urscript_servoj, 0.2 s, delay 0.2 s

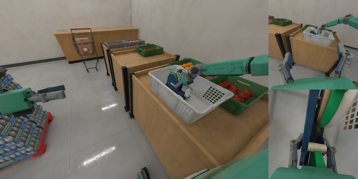R joints 114 66 36 80 107 36 -1, 575 -614 78, 42 4 -91, 10 -100 0, 49. L joints 144 44 22 130 78 -33 45, 440 113 351, 28 -94 -18, -87 -33 37, 116. Torso joints 304. Base. Head -20 40. Camera 126 -35 557, 72 -26 -64, -35 -94 0
servoj([1.9856, 1.1520, 0.6232, 1.3966, 1.8649, 0.6204, -0.0098]) # right
rq_move(147) # right
servoj([2.5065, 0.7604, 0.3893, 2.2673, 1.3529, -0.5689, 0.7860]) # left
rq_move(0) # left
set_torso([0.304])
set_base([0.000, 0.000, 0.0000])
set_head([-0.3537, 0.6905])

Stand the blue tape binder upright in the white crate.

servoj([1.9852, 1.1566, 0.6215, 1.4036, 1.8577, 0.6097, -0.0041]) # right
rq_move(168) # right
servoj([2.5091, 0.7642, 0.3860, 2.2705, 1.3506, -0.5694, 0.7847]) # left
set_base([0.000, 0.000, -0.0001])
